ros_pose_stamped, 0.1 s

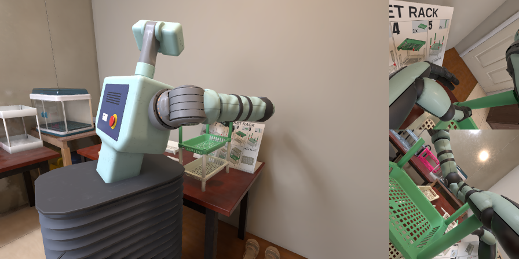R 576 4 880, -22 41 -88, -41 78 47, 25, tips 47 87 62, 22 120 82, 4 129 86. L 623 23 869, -56 -80 -21, -74 38 55, 42, tips 12 -12 105, 20 -67 105, 5 -66 105. Base. Camera -206 -651 1109, 63 74 -24, 76 -64 2
right_pose: {position: {x: 0.5763, y: 0.0044, z: 0.8804}, orientation: {x: 0.235, y: -0.941, z: -0.235, w: 0.060}}
right_gripper: {position: 0.0246}
right_thumb: {thumb_x: 0.0469, thumb_y: 0.0873, thumb_z: 0.0624}
right_index: {index_x: 0.0222, index_y: 0.1203, index_z: 0.0817}
right_middle: {middle_x: 0.0039, middle_y: 0.1288, middle_z: 0.0859}
left_pose: {position: {x: 0.6229, y: 0.0226, z: 0.8691}, orientation: {x: 0.546, y: -0.553, z: 0.112, w: 0.620}}
left_gripper: {position: 0.0419}
left_thumb: {thumb_x: 0.0123, thumb_y: -0.0120, thumb_z: 0.1046}
left_index: {index_x: 0.0196, index_y: -0.0667, index_z: 0.1051}
left_middle: {middle_x: 0.0053, middle_y: -0.0665, middle_z: 0.1055}
base: {forward: 0.0000, left: 0.0000, turn_left: 0.000}

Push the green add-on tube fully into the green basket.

right_pose: {position: {x: 0.5771, y: 0.0042, z: 0.8728}, orientation: {x: 0.236, y: -0.940, z: -0.239, w: 0.058}}
right_gripper: {position: 0.0249}
right_thumb: {thumb_x: 0.0470, thumb_y: 0.0868, thumb_z: 0.0628}
right_index: {index_x: 0.0222, index_y: 0.1203, index_z: 0.0818}
right_middle: {middle_x: 0.0037, middle_y: 0.1296, middle_z: 0.0852}
left_pose: {position: {x: 0.6227, y: 0.0228, z: 0.8693}, orientation: {x: 0.546, y: -0.553, z: 0.112, w: 0.620}}
left_thumb: {thumb_x: 0.0123, thumb_y: -0.0121, thumb_z: 0.1046}
left_index: {index_x: 0.0196, index_y: -0.0669, index_z: 0.1051}
left_middle: {middle_x: 0.0058, middle_y: -0.0669, middle_z: 0.1054}
base: {forward: 0.0000, left: -0.0001, turn_left: 0.000}
